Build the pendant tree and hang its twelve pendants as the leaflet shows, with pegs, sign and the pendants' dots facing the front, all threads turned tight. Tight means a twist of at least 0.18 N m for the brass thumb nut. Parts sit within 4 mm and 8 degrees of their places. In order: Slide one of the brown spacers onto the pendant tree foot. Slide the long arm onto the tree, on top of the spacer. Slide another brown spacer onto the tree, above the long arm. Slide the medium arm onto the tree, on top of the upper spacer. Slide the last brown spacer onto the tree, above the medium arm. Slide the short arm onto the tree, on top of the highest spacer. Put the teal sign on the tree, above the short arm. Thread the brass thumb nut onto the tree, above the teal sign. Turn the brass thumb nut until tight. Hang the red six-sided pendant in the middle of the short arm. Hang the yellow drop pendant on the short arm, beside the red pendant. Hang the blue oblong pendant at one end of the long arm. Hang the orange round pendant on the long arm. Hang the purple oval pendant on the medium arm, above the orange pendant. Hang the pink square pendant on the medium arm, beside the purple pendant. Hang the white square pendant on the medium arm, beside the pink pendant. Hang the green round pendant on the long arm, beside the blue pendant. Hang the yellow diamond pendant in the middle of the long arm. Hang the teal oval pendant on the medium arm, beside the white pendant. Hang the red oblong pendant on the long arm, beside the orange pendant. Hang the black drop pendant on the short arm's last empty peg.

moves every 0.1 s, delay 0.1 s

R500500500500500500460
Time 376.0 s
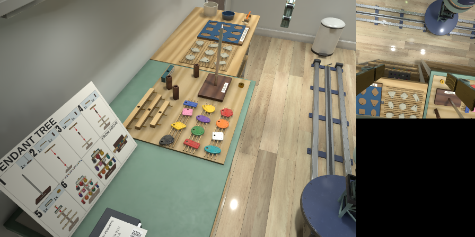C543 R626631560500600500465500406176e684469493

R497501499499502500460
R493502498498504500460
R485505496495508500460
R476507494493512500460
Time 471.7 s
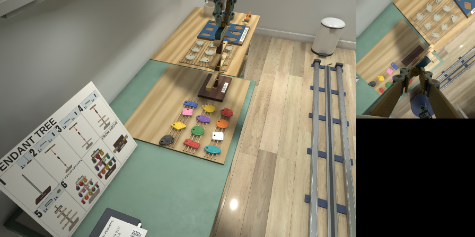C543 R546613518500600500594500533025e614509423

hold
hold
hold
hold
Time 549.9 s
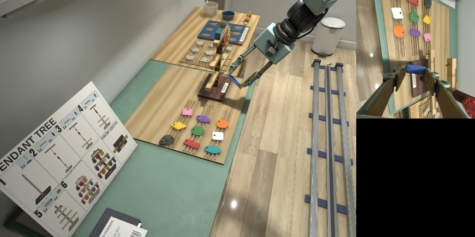C543 R568663494448583520432446548060e639493420

R529502553508503509500
R524505555509502509500
R520508555511502510500
R514512556513502510500
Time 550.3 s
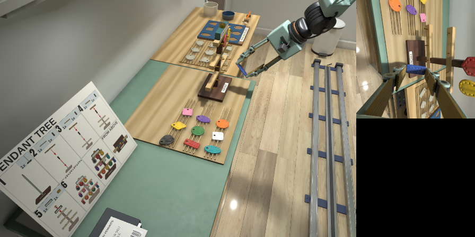C543 R579665516439573529440433543060e649501433

R508515554515501511500
R501516548517500512500
R495517540517500512500
R489515529516500512500
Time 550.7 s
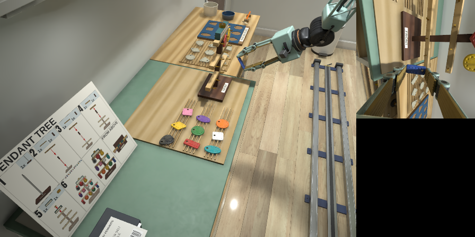C543 R580671536429556542451417527060e653517449

R487513518514500511500
R488509509510500509500
R491506503505501506500
hold
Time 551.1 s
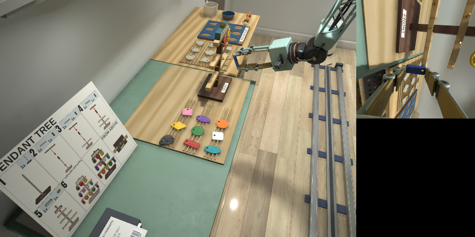C543 R576675541423541549461409515060e652530458

R497502498500500501500
R499500499
hold
R499500500
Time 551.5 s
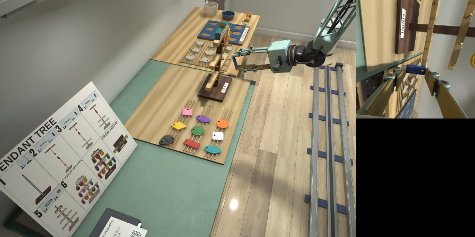C543 R576675541423540549462409515060e651531458

R497501500
R495502501501499500500
R493503502
R493504503501499501500
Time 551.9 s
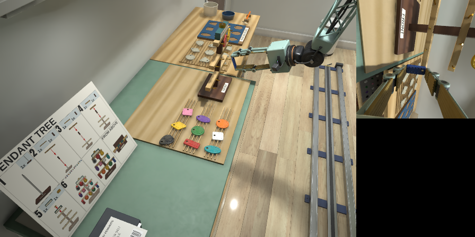C543 R574676542422540549462409514060e650532459

R493504503500499501500
R494504503501499502500
R495504502502500504500
R495504501503500508500
